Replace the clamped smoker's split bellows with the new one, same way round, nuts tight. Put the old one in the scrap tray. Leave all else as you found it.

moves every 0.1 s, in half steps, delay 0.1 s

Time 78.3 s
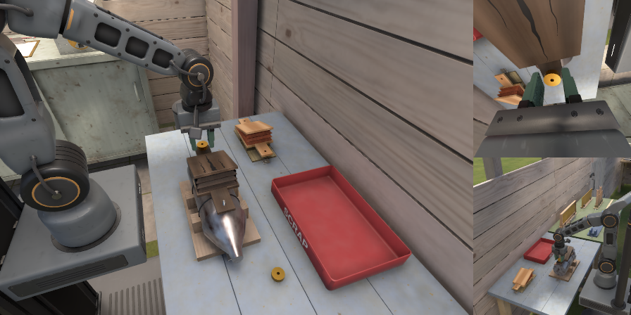C541 R476604384500600500401500485033e409516349

R500500500500612500500
R500500500500614500500
R500500500502614500500
R500500500502612500500
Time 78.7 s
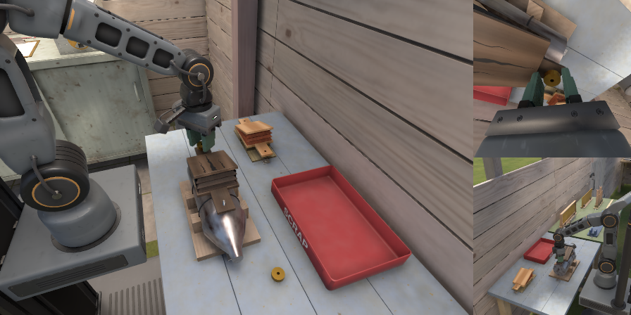C541 R476604384500600500423500563033e409516349

R500500500500612500500
R500500500500614500500
R500500500500612500500
R500500500502612500500
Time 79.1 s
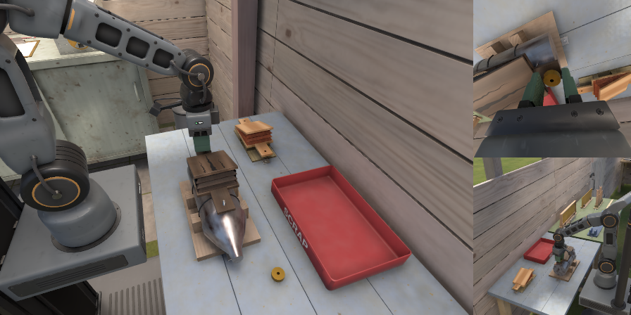C541 R476604384500600500505500600033e409516349

R500502500502612500500
R500502500500612500500
R500500500500614500500
R500500500500610500500
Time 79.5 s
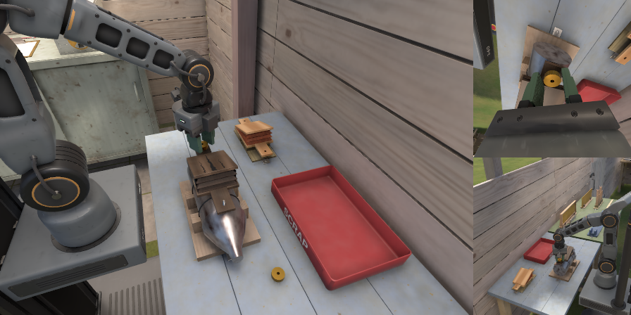C541 R476604384500600500571500571033e409516349

R500500500500610500500
R500500500500610500500
R500500500502614500500
R500500500502612500500
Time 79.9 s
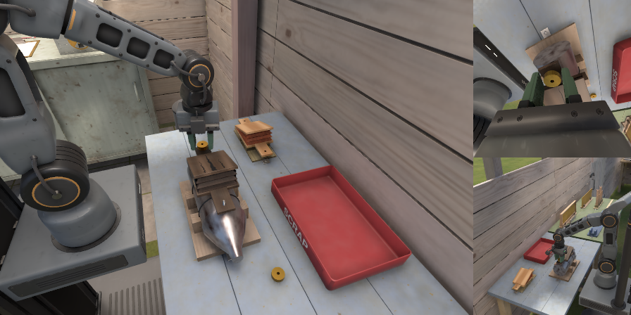C541 R476604384500600500600500496033e409516349

R500500500500610500500
R502500500500596500500
R500500500500576500500
R500500500500544500500
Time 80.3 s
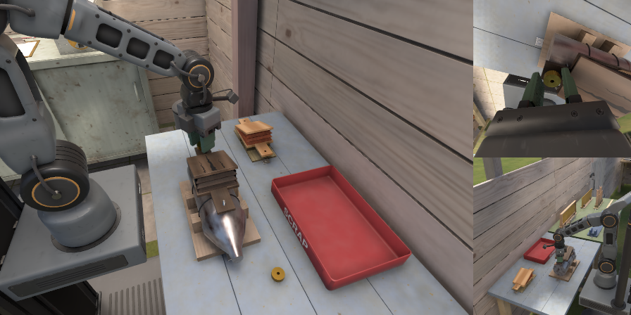C541 R476604384500600500570500429033e409516349

R500500500500516500500
hold
hold
R500500500500500500467
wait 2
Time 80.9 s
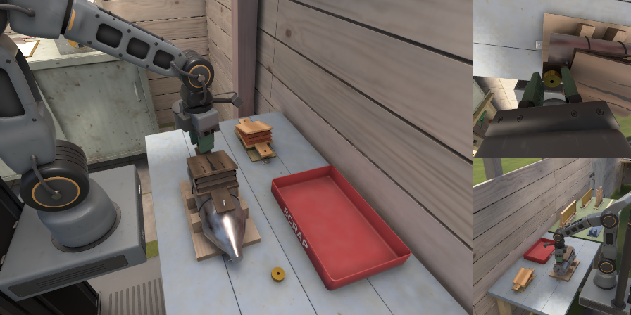C541 R476604384500600500560500420033e409516349

hold
hold
hold
R500500500500484500500
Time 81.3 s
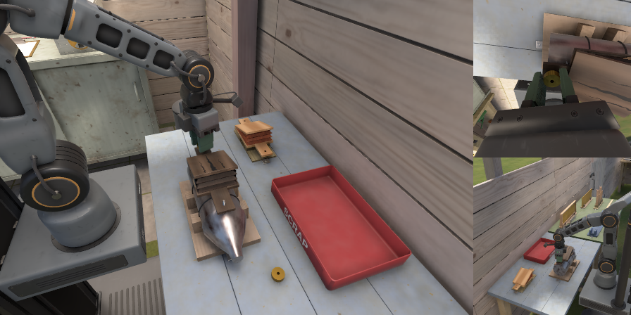C541 R476604384500600500560500420027e409516349

R500500500500454500500
R500498500500424500500
R500498500500404500500
R500498500500392500500
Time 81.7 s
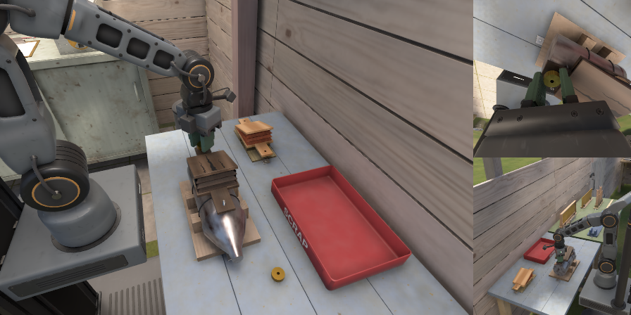C541 R476604384500600500587500450027e409516349

R500498500500390500500
R500498500500388500500
R500498500500388498500
R500498500500388498500
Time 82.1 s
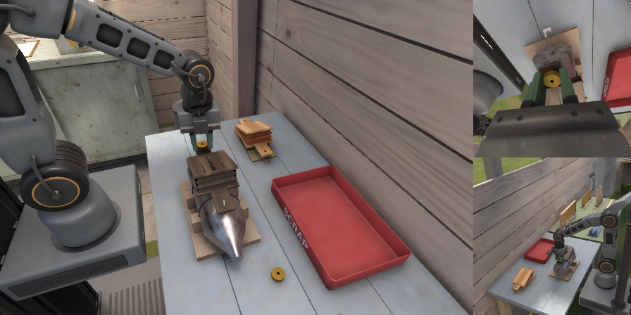C541 R476604384500600500596500530027e409516349

R500498500500388500500
R500498500500386500500
R500496500500386498500
R500496500500388498500
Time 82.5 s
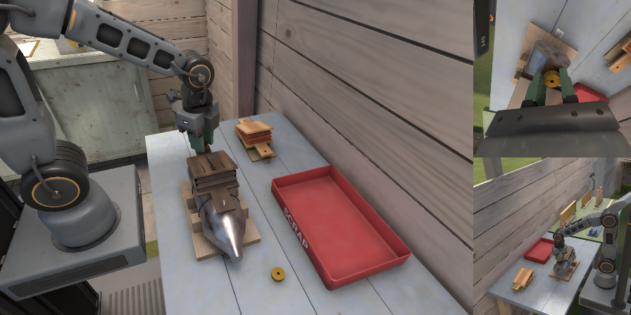C541 R476604384499600500542500591027e409516349

R500496500500386500500
R500496500500388500500
R500498498500388500500
R500500498500388500500
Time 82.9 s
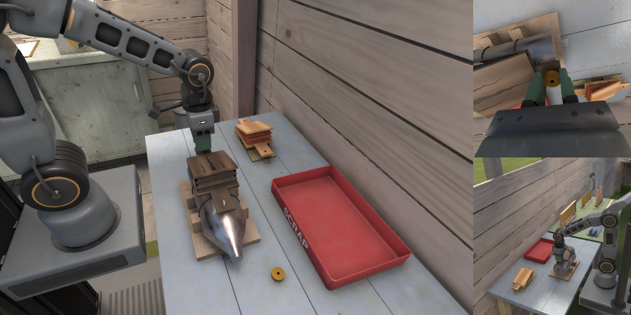C541 R476604384500600500451500587027e409516349

R500500500500388500500
R500500500500388500500
R500498500498388500500
R500498500498388500500
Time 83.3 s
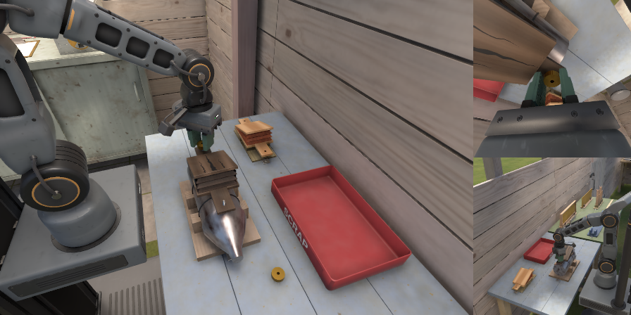C541 R476604384500600500406500533027e409516349

R500498500500388500500
R500500500500388500500
R500500500500388500500
R500500500500390500500
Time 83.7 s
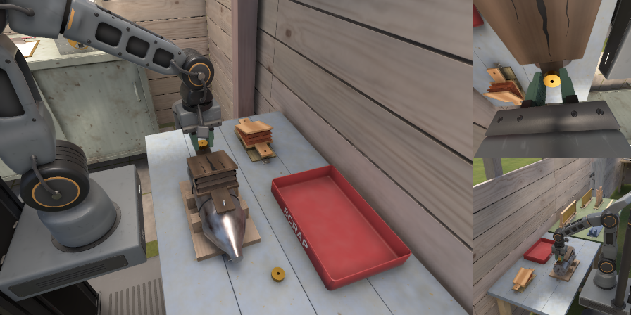C541 R476604384500600500412500452027e409516349

R500498500500388500500
R500498500500386500500
R500498500500386500500
R500500500500396500500
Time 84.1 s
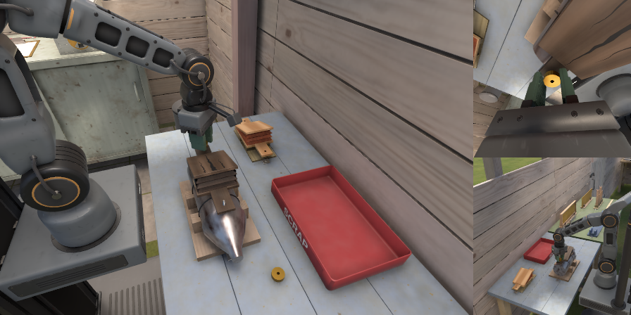C541 R476603384500600500487500401027e409516349

R500500500500412500500
R500498500500440500500
R500498500500472500500
hold
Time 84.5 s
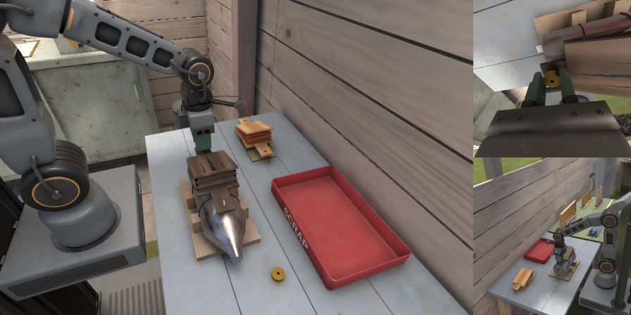C541 R476603384500600500531500405027e409516349

hold
R500488500
R500474500
R500460500
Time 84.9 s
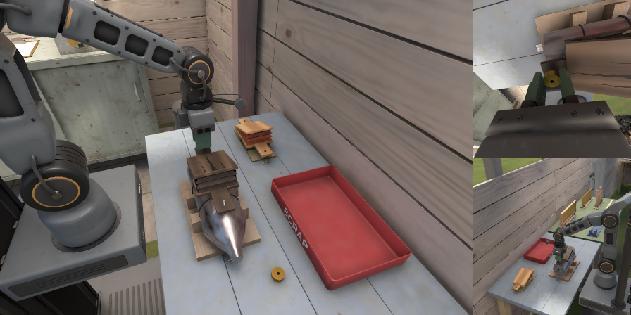C541 R476602384500600500532500405027e408516348

R500452502500504500500
R499452512500520500500
R497460526500542500500
R495478546500570500500
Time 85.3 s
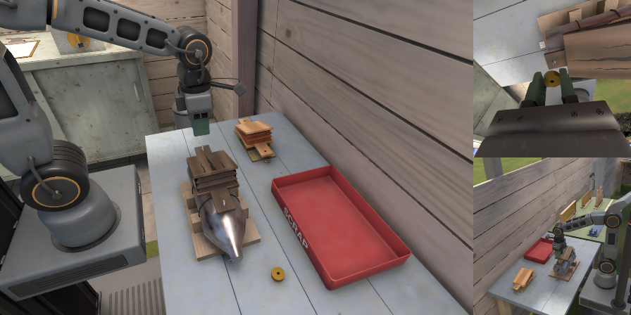C541 R475592386500600500522500402027e405516347

R493498566500590500500
R494512576502600500500
R494520574502602500500
R493534566502602500500
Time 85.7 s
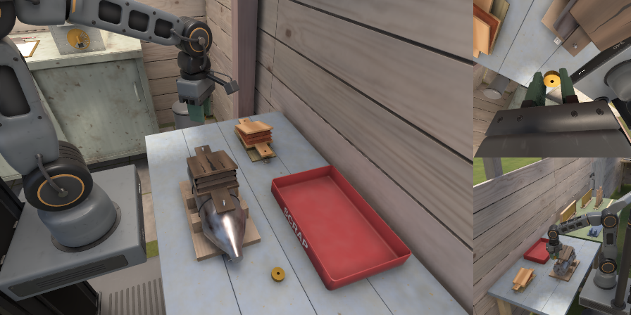C541 R474593402500600500449500414027e411516352

R494546560502602500500
R495558548502604500500
R496566536500606500500
R498572524500604500500
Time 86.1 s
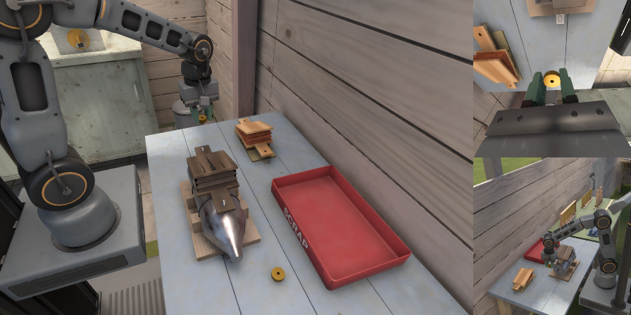C541 R473605412500600499403500475027e419518360

R498574516502602500500
R499576510502602500500
R499576508500604500500
R500576504500604500500
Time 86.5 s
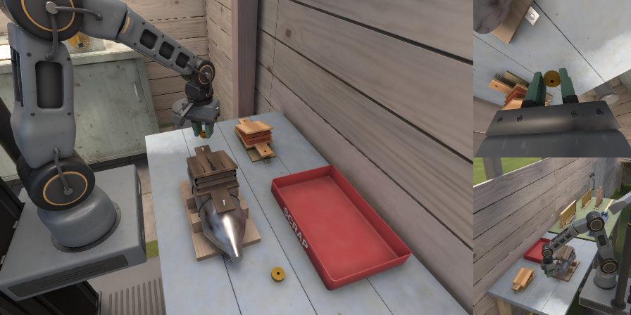C541 R473619415500600500408500540027e424520365

R500574502502598500500
R500570500502574500500
R500558500500544500500
R500542500500522500500
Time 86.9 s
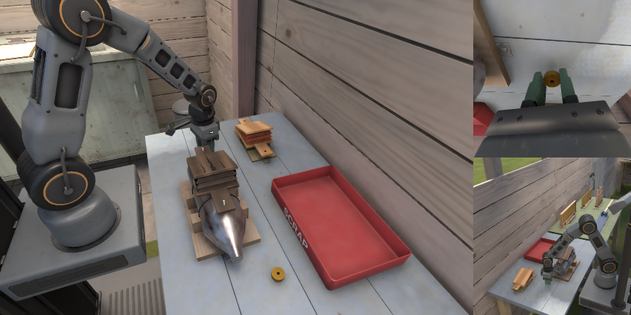C541 R473635416500600500448500586027e431524372

R498528500500506500511
R498514500
R500504500
hold
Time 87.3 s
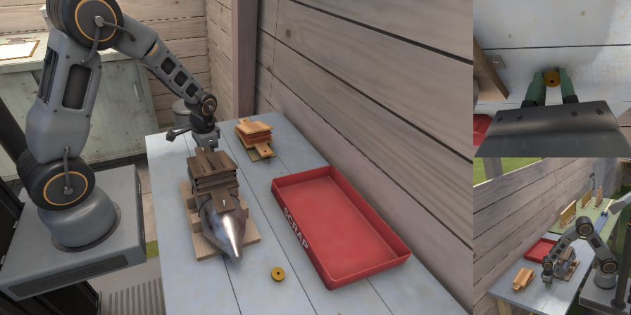C541 R473640416500600500453500588027e434527376

hold
hold
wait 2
R500484500
R500466500500504500514
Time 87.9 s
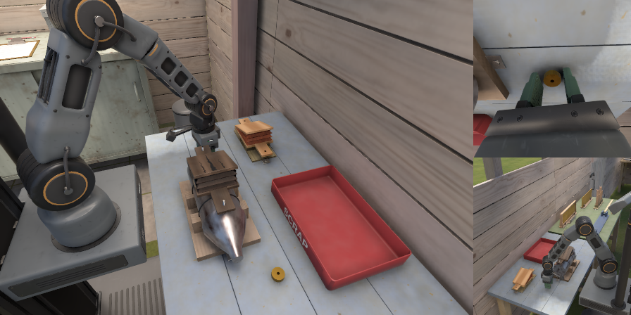C541 R473640416499600500453500588038e433526375

R500444498500522498500
R500426496500544500500
R501410488500566500500
R502404480500580500500
